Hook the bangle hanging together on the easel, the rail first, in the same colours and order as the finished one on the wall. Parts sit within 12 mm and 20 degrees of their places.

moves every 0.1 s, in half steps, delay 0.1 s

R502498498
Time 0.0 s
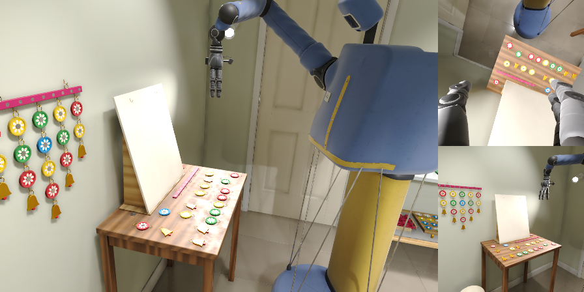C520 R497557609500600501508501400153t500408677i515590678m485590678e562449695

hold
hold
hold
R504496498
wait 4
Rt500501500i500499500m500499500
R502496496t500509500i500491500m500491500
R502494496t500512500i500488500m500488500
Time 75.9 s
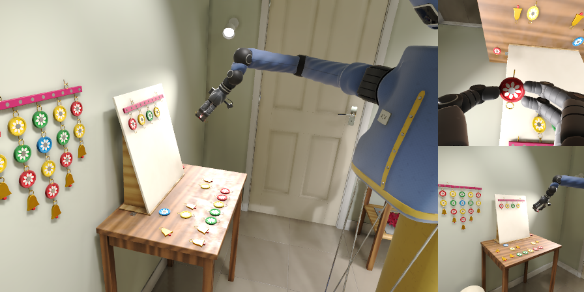C520 R480588605440579516476501403040t500469659i515531660m485530660e616524658

R382438488507500532500
R392460496507498528500
R404476504506498522500e466502489
R426490505504500514500e470498487
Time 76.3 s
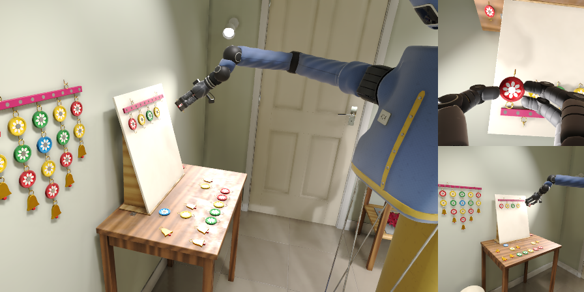C520 R455576604426564519476502403040t500469659i515531660m485530660e606520655

R448498505500500508500
R472502505
R486498502
R496500500
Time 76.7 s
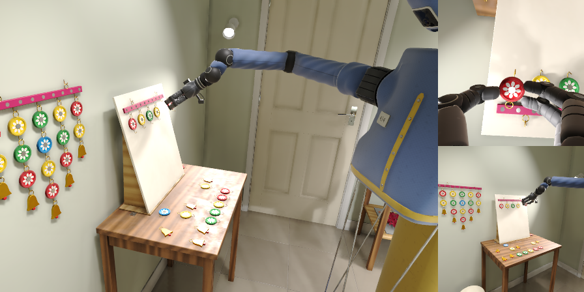C520 R444576605423561519476501403040t500469659i515531660m485530660e599519652

R498500498502500502500
R500498498
hold
hold
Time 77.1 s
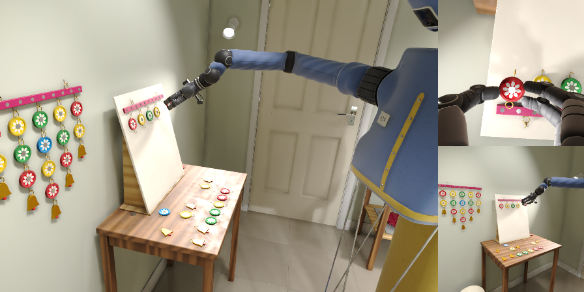C520 R443577605423560520476502403040t500469659i515531660m485530660e599519652

R498498496504496500500
R492500496508494498500
R488500496510494498500
R486500498508496498500
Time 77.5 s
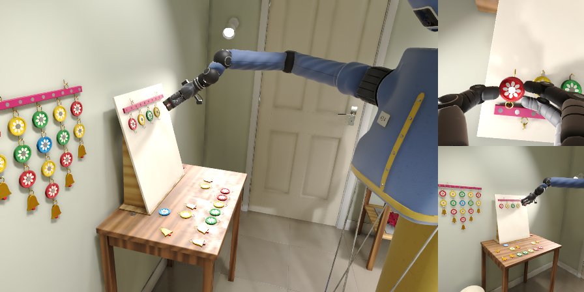C520 R442577605423560520479505402040t500469659i515531660m485530660e598519651

R488500502
R492500502
R494500500502500504500
R494502500502500508500t500511495m500493498
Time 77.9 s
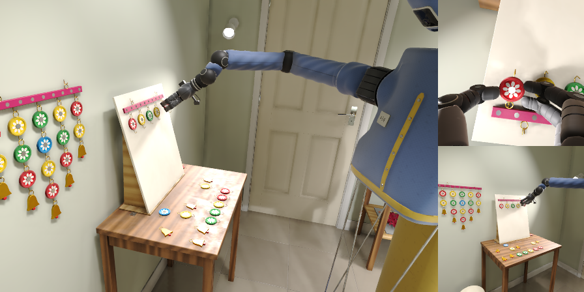C520 R439578606423560520481508402040t500469659i515531660m485530660e596519650

R496504498502500514500
R498506498504500518500
R498508498506500522500
R498508498504498524500
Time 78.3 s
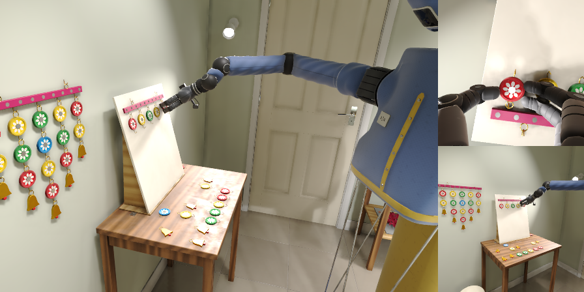C520 R437580606417551522479509403040t500469659i515531660m485530660e598521651

R500508498504498522500
R504504498504500516500
R504502498502500510500
hold
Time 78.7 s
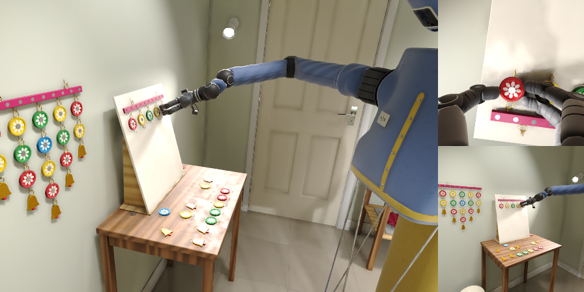C520 R437582606411540524478510403040t500469659i515531660m485530660e602526653

hold
hold
hold
hold
hold
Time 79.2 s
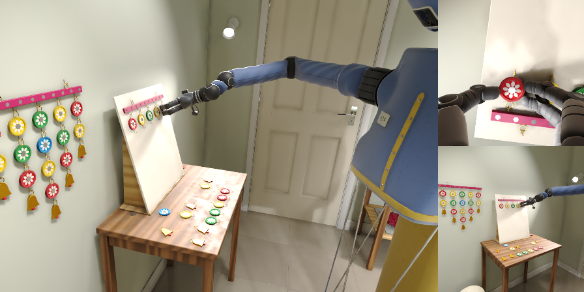C520 R437582606411539524478509403040t500469659i515531660m485530660e603526654

hold
Rt500509496i500493498m500495499
R504498496t500503498i500497499m500498499
Rt500499500i500501500m500501500
R506496496t500498500i500502500m500502500
R514492496t500496500i500504501m500504500
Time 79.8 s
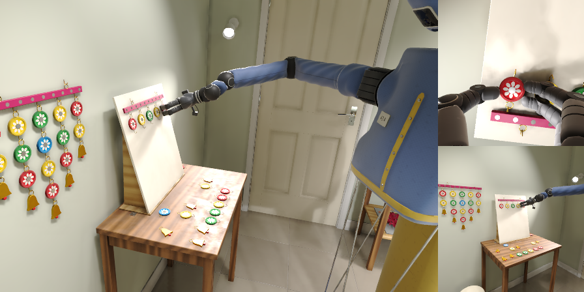C520 R437582606411539524478509403040t500469658i515532661m485530660e603526654

R526490492t500496500i500502500
R542490483500500498500
R554494475500500492500i500500499
R559506453500498482500e498484498
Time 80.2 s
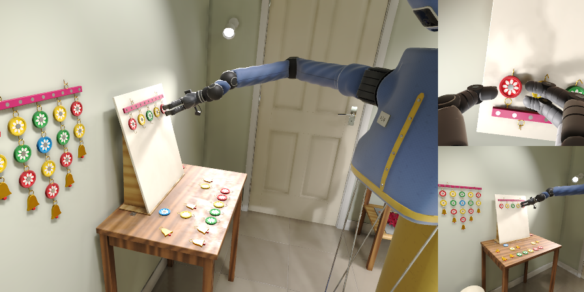C520 R442581605411539523479509403047t500465658i515534661m485534660e606527655

R563522431499496472500
R558538411501494464500
R554556403501494456500
R548566397499494454500e401466450
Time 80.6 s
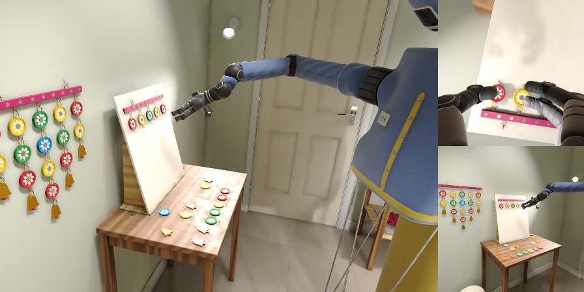C520 R454586591418554520484512402047t500465658i515534660m485534660e601523653

R542572397499494454500e393466440
R536574397499494456500e393474434
R532578397499492456500
R530582397497492456500
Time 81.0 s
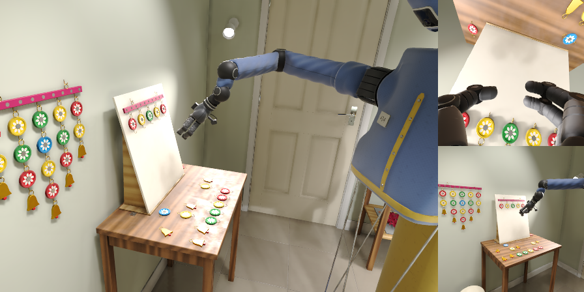C520 R464605567440579515495515401047t500465658i515534660m485534660e575516638

R526584399495492458500
R522586402495490460500e413512426
R520588406495490462500e419518426
R518590406495490462500e418530420
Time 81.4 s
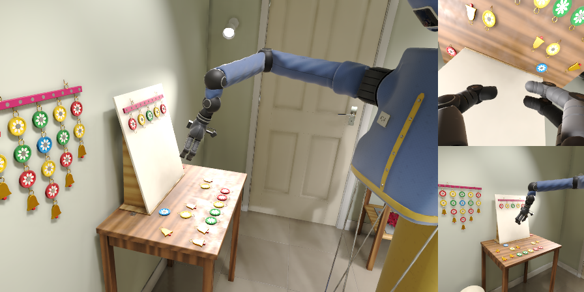C520 R469622549462592510504512401047t500465658i515534660m485534660e560518626

R516592412493490464500e427542421
R514598416493490466500e433550421
R513600424493492470500e441556427
R511592436494494476500
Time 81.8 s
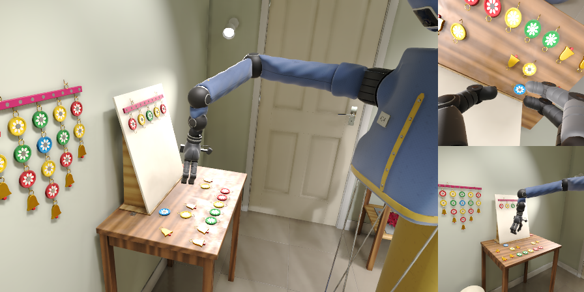C520 R472643529487599504514506401047t500465658i515534660m485534660e543525608

R509580452494494484500
R507562468496496492500
R506546482
R502526492
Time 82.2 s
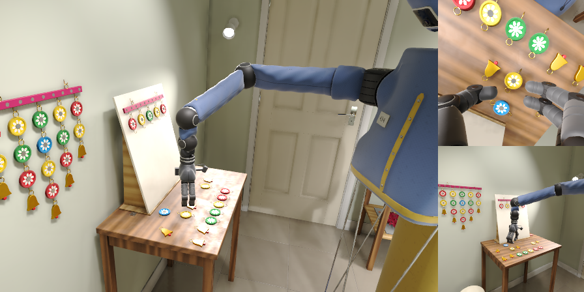C520 R474661519500600500518500402047t500465658i515534660m485534660e536536597

R502516496
R502506498
R502502498
hold
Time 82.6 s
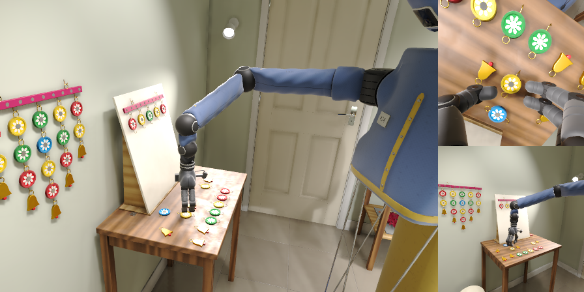C520 R474666518500600500519500402047t500465658i515534660m485534660e535539596

hold
hold
hold
R500506498e494502490
R500518498502502500500
